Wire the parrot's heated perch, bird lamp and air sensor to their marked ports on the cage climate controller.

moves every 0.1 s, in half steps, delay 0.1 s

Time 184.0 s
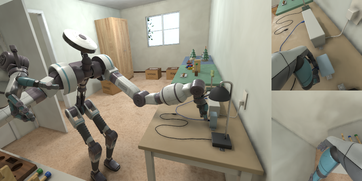C520 R403542375588547490468541415119t521486652i530630654m506630655e283586407 L599641454504589455471458414000t522455633i528428635m509444578e498616516

L500502500t500503500i500497500
Lt500508501i499493500m500501504
Lt501512502i498491499m500501507
Lt502508501i499494500m500500507
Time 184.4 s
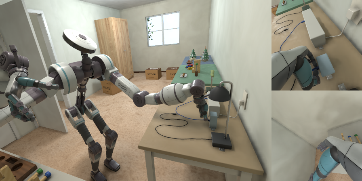C520 R403542375588547490468541415119t521486652i530630654m506630655e283586407 L599641454504589455471458414006t522460633i527423635m509444580e498616516

Lt501503500i499497500m500500507
Lt501500499m500500507
L500498500m500501506
L497490505
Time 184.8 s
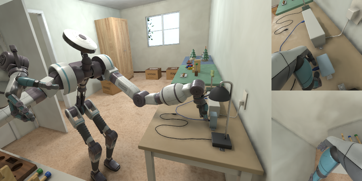C520 R403542375588547490468541415119t521486652i530630654m506630655e283586407 L599641454504589455471458414013t524466633i526418635m509445591e498616516

L494480510m500501502
L486470516502498500500
L472462521501498498500
L455456524503498495500
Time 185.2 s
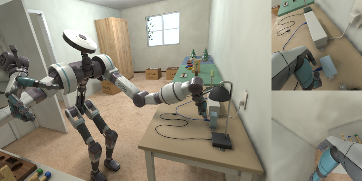C520 R404542375588547490468541415119t521486652i530630654m506630655e283586407 L597635457505589455472459413013t524466633i526418635m509446593e497618517

L441458527504500493500e438538468
L442464548506498490500e415540449
L451478576508498490500e420548469
L470490603511496487500e447556510
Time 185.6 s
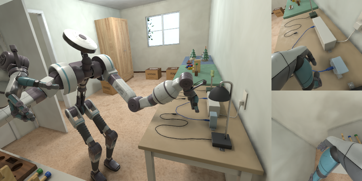C520 R403543375588547490468541415119t521486652i530630654m506630655e283586407 L586628467512590458470463412013t524466633i526418635m509446593e483627511

L486498613511496485500
L492502615511496485500
L492502615511496485500
L489502612509496485500e495556576
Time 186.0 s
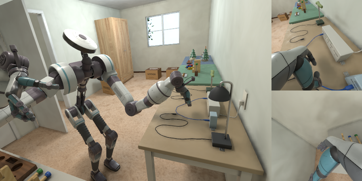C520 R404542375588547490468541415119t521486652i530630654m506630655e283586407 L584627487522590463468470410013t524466633i526418635m509446593e478636518

L489500612509496485500e499554585
L492502614509496487500e497550583
L494500613509496487500e491544577
L493502611509496485500e486542576
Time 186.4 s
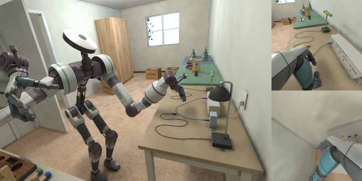C520 R403542375588547490468541415119t521486652i530630654m506630655e283586407 L583627511532589469468479408013t524466633i526418635m509446593e477648534

L491500612509496485500
L491502612509498485500
L491500612509498485500
L492500614509496485500
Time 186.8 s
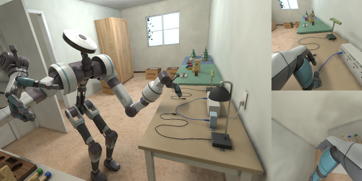C520 R403542375588547490468541415119t521486652i530630654m506630655e283586407 L582627534542587474468487406013t524466633i526418635m509446593e473656549

L491500612509496485500e473530581
L492500605509496485500e473528579
L493502593507496486500e473524571
L495500576505496488500
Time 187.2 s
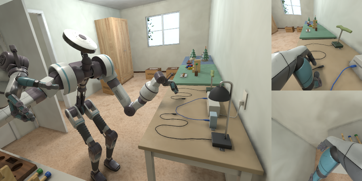C520 R403542375588547490468541415119t521486652i530630654m506630655e283586407 L581627557551583480470496405013t524466633i526418635m509446593e468662565

L496500559504498493500
L498500540503498495500
L498502523
L499502513501500498500
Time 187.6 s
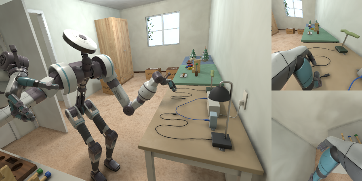C520 R403542375588547490468541415119t521486652i530630654m506630655e283586407 L581627568556581482471499404013t524466633i526418635m509446593e464665574

L500500506
hold
hold
L502502500
L510508498502498508500
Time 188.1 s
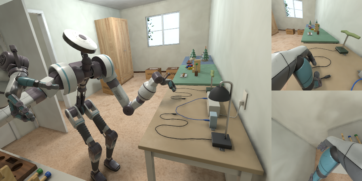C520 R403542375588547490468541415119t521486652i530630654m506630655e283586407 L581627569556581483471500404013t524466633i526418635m509446593e463666575

L521518493504498516500
L534528489508498525500
L542538487510496532500
L544538487509496537500e569464487
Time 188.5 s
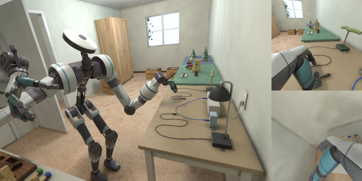C520 R403542375588547490468541415119t521486652i530630654m506630655e283586407 L585632568546588487472500404013t524466633i526418635m509446593e472662572

L544540487509498535500e563462482
L543542489508498533500e551464458
L540546488508498531500e540468446
L530546488505498521500
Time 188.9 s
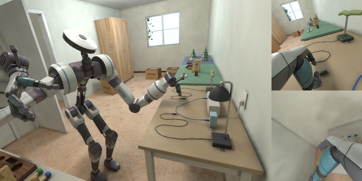C520 R404542375588547489468541415119t521486652i530630654m506630655e283586407 L592640566526596493474500403013t524466633i526418635m509446593e481656568

L517542494502498510500
L508534498500500502500
L502524500
L500518500
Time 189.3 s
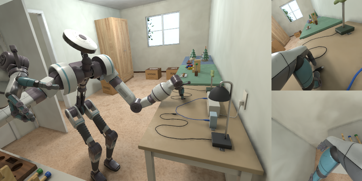C520 R404542375588547490468541415119t521486652i530630654m506630655e283586407 L596649564516599496475500403013t524466633i526418635m509446593e483654564

L500514498
L500508500
L500506500
Lt500500501
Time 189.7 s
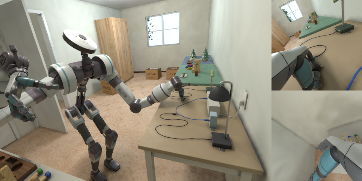C520 R403542375588547490468541415119t521486652i530630654m506630655e283586407 L596651564516599496475500403013t524465633i526418635m509446593e482654564

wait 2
Lt500497501i500503501
Lt500496501i501504501
Li501505500
Lt500498500i501505500
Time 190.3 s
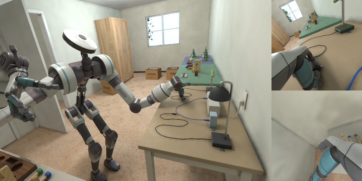C520 R403542375588547490468541415119t521486652i530630654m506630655e283586407 L596651564516599496475500403008t524462633i526421635m509446593e482654564

Li500505500
Lt500499500i500505500
Lt499498500i500505500
Lt500497501i501504501
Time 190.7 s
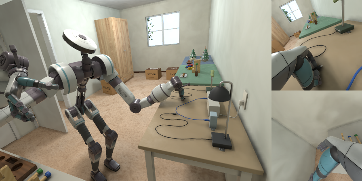C520 R403542375588547490468541415119t521486652i530630654m506630655e283586407 L596651564516599496475500403002t524460632i527428635m509446593e482654564

Lt500497501i501504501
Lt500498500i500502499
Lt501490495i502509494m500500497
Lt502483491i503516489m500501496
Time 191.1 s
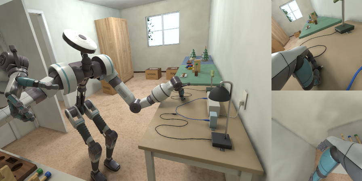C520 R403542375588547490468541415119t521486652i530630654m506630655e283586407 L596651564516599496475500403000t524458633i527430635m509446593e482654564

L502502500t503481490i504518489
L500494500t503481491i503518490m500500496
L500480500t503482492i503516491m500500496
L500462500t503486494i503513493m500500496
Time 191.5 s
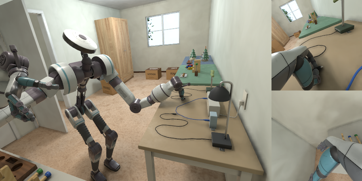C520 R404542375588547490468541415119t521486652i530630654m506630655e283586407 L596651564516599496475500403000t524457632i528432634m509446587e483654563

L497454482t502490496i502509495m500500496
L493458448500502502500t502492497i501508497m500500496
L489470416500504502500t502491496i502509496m500500496
L486484396500506500500t502491496i502508496m500500497e500488452
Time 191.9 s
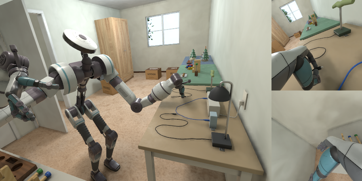C520 R403542375588547489468541415119t521486652i530630654m506630655e283586407 L595642557516599496474500403000t524457633i527432635m509446582e486652560

L484494390500506500500m500499498e493490448
L486496388500506500500m500498498e490486438
L486494390500506500500e489482433
L486494388500508500500e489482433
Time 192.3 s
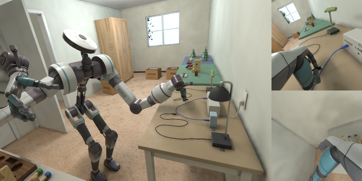C520 R404542375588547489468541415119t521486652i530630654m506630655e283586407 L591640532516599495469500405000t524457633i529432635m509445579e484648546

L490496397
L496502412498504500500
L507506440498504500500
L516512467t503489495i501510494
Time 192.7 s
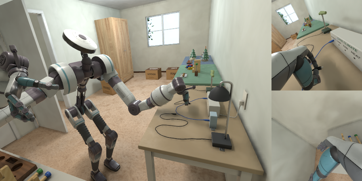C520 R403542375588547489468541415119t521486652i530630654m506630655e283586407 L590640514515599495466500406000t524457633i529432635m509444579e483644535

L518512489t503490496i501509495
L514510497t503491496i501508496
L508506498500500500500
Lt502491496
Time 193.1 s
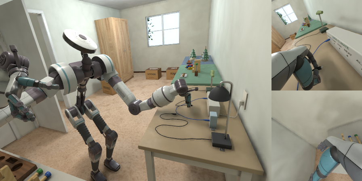C520 R404542375588547490468541415119t521486652i530630654m506630655e283586407 L593642512515599494466500406000t524457633i528432635m509444579e484643534

hold
hold
L517498494
L534498487500498500500
L555496480
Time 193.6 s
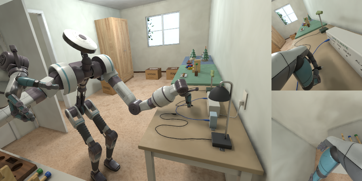C520 R403542375588547490468541415119t521486652i530630654m506630655e283586407 L594642512515599494466500406000t524457633i528432635m509444579e485642534

L562498476500498500500t502489495i501510495
L562496476500498498500t503487493i502512493
L552498478t503485492i502513492
L541500481t504483491i503515490
